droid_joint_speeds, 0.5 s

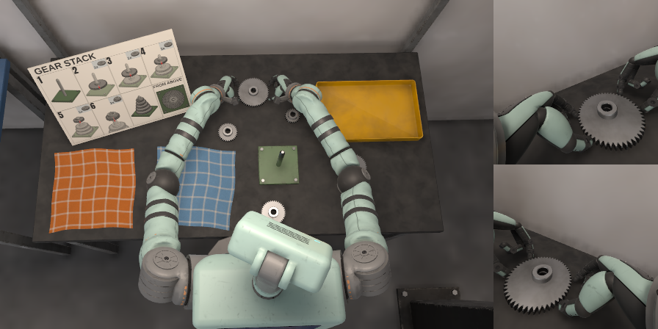R joints 59 19 -30 54 60 -54 49, 685 -61 15, 0 50 -86, 100 -1 0, 25, tips 13 13 105, 12 65 106, 5 36 62. L joints 60 19 -32 53 60 -52 50, 685 51 15, 0 -50 -87, -100 0 0, 24, tips 13 -14 105, 13 -64 105, 5 -37 62. Torso joints 226. Base. Camera 43 64 1399, 27 -3 -96, -3 -100 2

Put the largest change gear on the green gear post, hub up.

[0.03, -0.06, -0.02, -0.07, -0.05, 0.04, 0.02, 0.69, 0.000, 0.000, 0.000, 0.000, 0.000, 0.000, 0.000, 0.000, 0.000, 0.04, -0.07, -0.02, -0.08, -0.05, 0.03, 0.02, 0.70, 0.000, 0.000, 0.000, -0.002, -0.002, 0.000, 0.000, 0.000, 0.000, 0.000, 0.000, 0.000, 0.000]
